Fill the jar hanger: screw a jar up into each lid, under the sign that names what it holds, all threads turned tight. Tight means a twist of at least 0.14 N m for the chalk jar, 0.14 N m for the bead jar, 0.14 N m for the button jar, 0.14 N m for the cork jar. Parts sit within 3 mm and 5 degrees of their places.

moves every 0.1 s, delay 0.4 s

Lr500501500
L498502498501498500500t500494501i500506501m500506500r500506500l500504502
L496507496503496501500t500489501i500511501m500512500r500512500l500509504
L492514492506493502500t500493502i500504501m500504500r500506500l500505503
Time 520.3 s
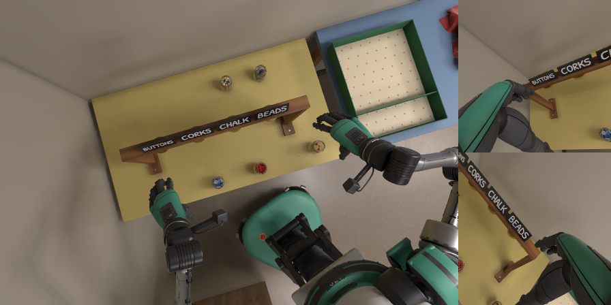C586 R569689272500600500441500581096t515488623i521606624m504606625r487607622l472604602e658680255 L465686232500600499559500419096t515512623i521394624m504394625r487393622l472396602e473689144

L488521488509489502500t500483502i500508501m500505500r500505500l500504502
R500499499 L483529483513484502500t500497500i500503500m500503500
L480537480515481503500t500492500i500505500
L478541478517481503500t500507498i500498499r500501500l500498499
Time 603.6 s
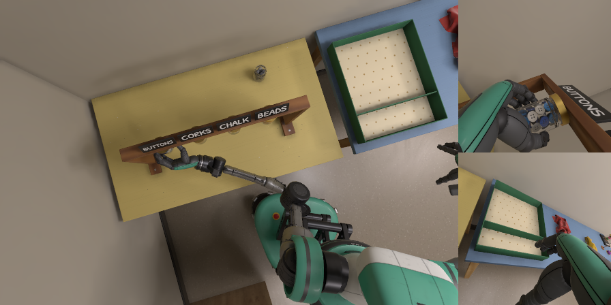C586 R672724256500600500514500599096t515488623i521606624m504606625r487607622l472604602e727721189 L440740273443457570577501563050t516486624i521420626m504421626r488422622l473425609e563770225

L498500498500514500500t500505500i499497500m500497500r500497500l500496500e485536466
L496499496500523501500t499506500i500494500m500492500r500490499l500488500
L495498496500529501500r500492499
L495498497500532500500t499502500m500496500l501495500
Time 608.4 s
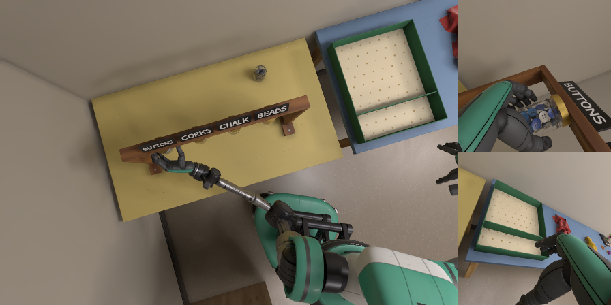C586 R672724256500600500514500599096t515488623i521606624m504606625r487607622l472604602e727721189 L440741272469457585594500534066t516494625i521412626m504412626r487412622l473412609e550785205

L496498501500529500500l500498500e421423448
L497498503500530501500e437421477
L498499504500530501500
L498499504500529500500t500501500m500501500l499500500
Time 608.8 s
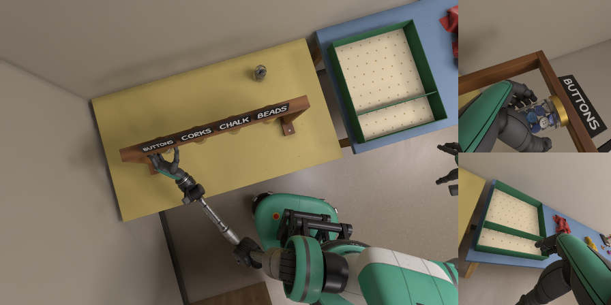C586 R672724256500600500514500599096t515488623i521606624m504606625r487607622l472604602e727721189 L440741272507457590600501492068t515495625i521412626m504412626r487412622l473411609e516782167

L498500502499523500500t500496500i500505500m500507500r500506500l499505500
L499498501499515500500t500490500i500511500m500512500r500511500l500510500
L500498500500507500500i500511500m500512500r500511500
L500499499500501500500t500491500i500504500m500506500r500505500l500504498
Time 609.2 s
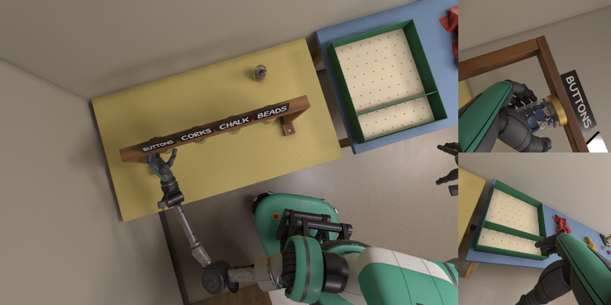C586 R672724256500600500514500599096t515488623i521606624m504606625r487607622l472604602e727721189 L440741273545458579587501451068t515495625i521412626m504412626r487412622l473411609e488750155

L501500499500498500500t500499499m500501499r500505500l499502499
L501500499500497500500t501487498i500508499m500504498
L501499498500494500500t501475495i500516497m501509497r501505499l500502500
L501499498500489500500t502472494i500518497m501510498r501506499
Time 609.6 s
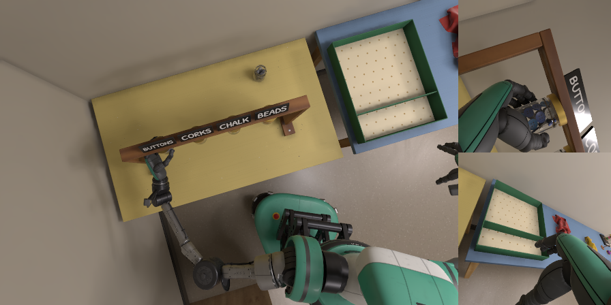C586 R672724256500600500514500599096t515488623i521606624m504606625r487607622l472604602e727721189 L440741273559458569576500435050t515487625i521420626m504422626r487422622l473422610e481739163

L501500497501481500500t501471493i500520496m500512497l501502500
L502500495501474499500t501473494i499519497m500512498r500504499
L502500495500470499500t501475494i499517497m500511498r500504499
L503501495500469499500t501477495i499515497m500510498
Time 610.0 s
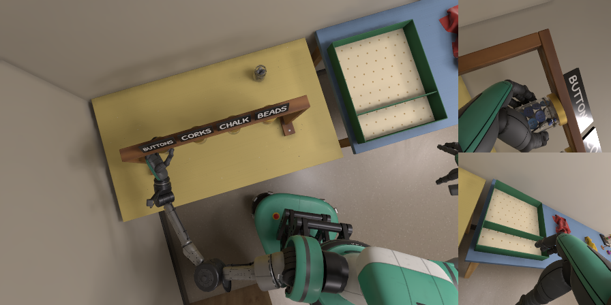C586 R672724257500600500514500599096t515488623i521606624m504606625r487607622l472604602e727721189 L440741273554458573580500441047t516484624i521421625m504422625r487424622l472423609e482741161

L504502495500471499500t501479496i500513498m500509498r500503499
L504503496500472499500t501482497i500512498m501508498
L504503496500472499500t501484497i500511498m501507498r500502499
L505504497500471499500t500485498
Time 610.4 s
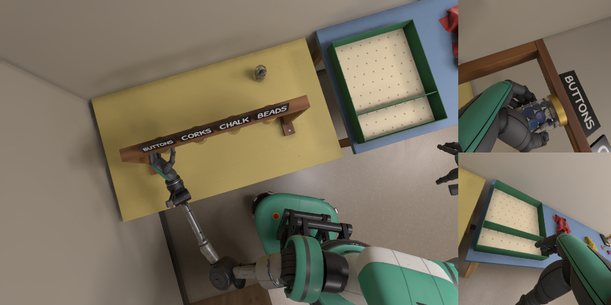C586 R672724257500600500514500599096t515488623i521606624m504606625r487607622l472604602e727721189 L440740273524458587597501474047t515485624i521422626m504424626r487425622l473424609e494760155

L505504498500470499500t500485498i500510499
L506505498500470498500r501501500
L506505499500472498500
L506504500500476498500e538468550
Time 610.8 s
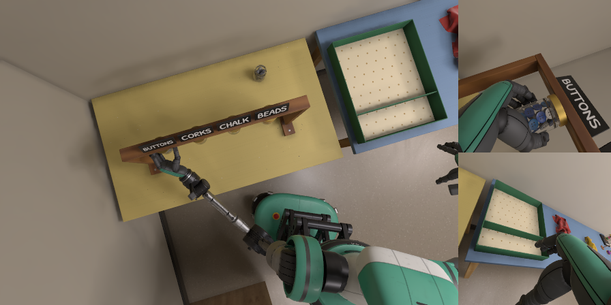C586 R672724257500600500514500599096t515488623i521606624m504606625r487607622l472604602e727721189 L440740273487457589599501515047t516486624i521422626m504423626r487425622l473424609e527787179

L505504500499481498500e523475532
L504504500499485499500t497485498e514483520
L504504500500490499500e508489512
Lt495484497i499512497e506494505
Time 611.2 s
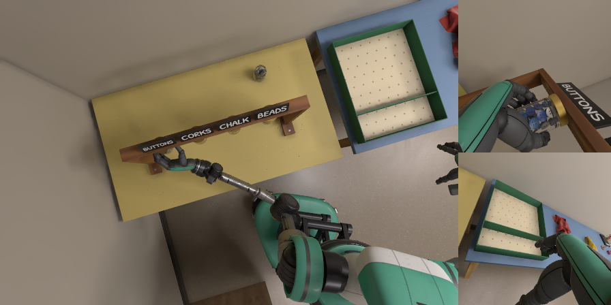C586 R672724257500600500514500599096t515488623i521606624m504606625r487607622l472604602e727721189 L440740273453457577585501553048t518485624i521421626m504423626r488424622l473425609e555781213

L502503499500498499500i499512498m500508498r500503499
hold
Lt495482497i500513498m500509498
L502503500499498499500t497491499i500507499m500504499r500502500
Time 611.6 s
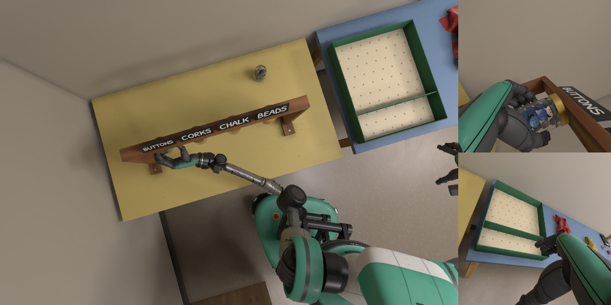C586 R672724256500600500514500599096t515488623i521606624m504606625r487607622l472604602e727721189 L440740273440457567574501567048t518485624i521421626m504423626r488424622l473425609e560773222

L502503500499497499500t500501500i500501500m501500500r500500501
L503503500500497499500i500499500m500499500r500499500l500499500e503499501
L502503500500497499500t500502500i500498500m500498500r500498500l500498500e502500500
L501502500500502499500t500502500i500498500m500498499r500498499l500497500e498507493
L499500499500512499500t500503500i500498500m500498499r500497500l500496500e492518479
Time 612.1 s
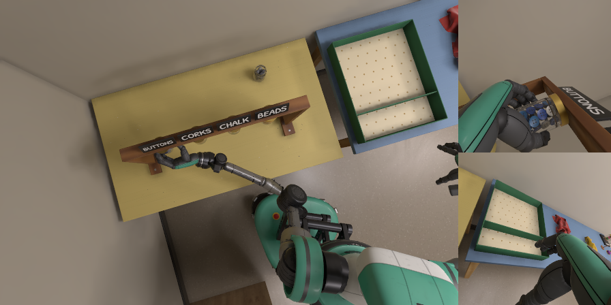C586 R672724256500600500514500599096t515488623i521606624m504606625r487607622l472604602e727721189 L440740273439457567574501568048t518485624i521421626m504423626r488424622l473425609e560773223

L496499497500523500500t499507500i500493500m500491499r500492500l500488500
L495498496500532501500t498506500r500490500l500490500
L495498496500535501500t498504500m500495500r500493499
L495498497500533501500t498501500i500499500m500499500r500498499l500498499
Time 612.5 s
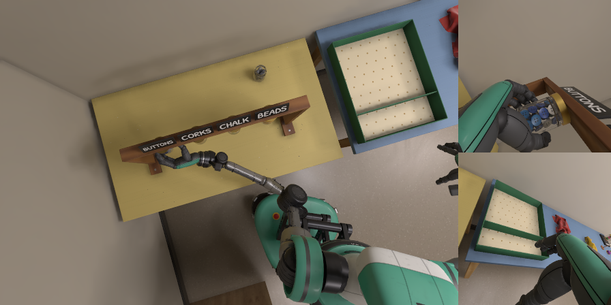C586 R672724256500600500514500599096t515488623i521606624m504606625r487607622l472604602e727721189 L440741273438457566573500569053t518488624i521418626m504420627r487421622l473423609e560774222

L497498498500526500500t498494500i500504500m500507500r500507500l500504500
L498499499500518500500t499494500i500510500m500511500r500511500l500505500
L500500500500510500500t500490500i500510500m500512500r500512500l500510500
L500500501499503500500t500495500i500509500m500506500r500505500l500504500
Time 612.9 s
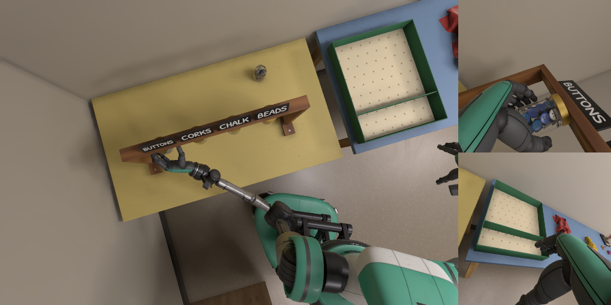C586 R672724256500600500514500599096t515488623i521606624m504606625r487607622l472604602e727721189 L440741273470457585594500534067t517494624i521412626m504411626r487411622l473412609e546787200

L501499501499499500500i500501500m500501500l500504500
L501499500500497500500t500490499i499506499m500504499r500501500l500505500
L501500500500495500500t501477496i499512498m500508498r500503499
L502500500500491500500t502467492i499518496m500511497r500505499
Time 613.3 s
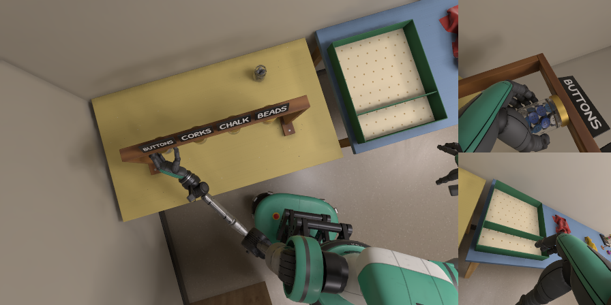C586 R672724256500600500514500599096t515488623i521606624m504606625r487607622l472604602e727721189 L440741272495457590600500506052t515488624i521420626m504421626r487421622l473418609e524786175

L502500500500485500500t502469493
L503501500500479500500i500519496m500513497l500502500
L504502500500475499500t501473494m501512497
L504502499500473499500t500476495i500517497m501511497
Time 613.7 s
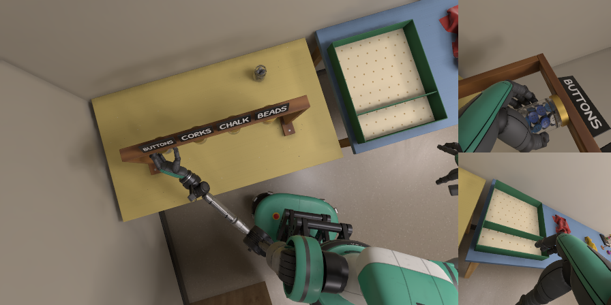C586 R672724256500600500514500599096t515488623i521606624m504606625r487607622l472604602e727721189 L440741273492458590600500509049t515486624i521421626m504422626r487422622l473425609e528788180

L504502498500474499500t498479496i500516497m501510497
L505502496500477499500t500482497i500515498m500507498e526480532
L505501495500481499500t500485497i500513498e515486519
L504501494500485499500t499487498i500512498m500506498
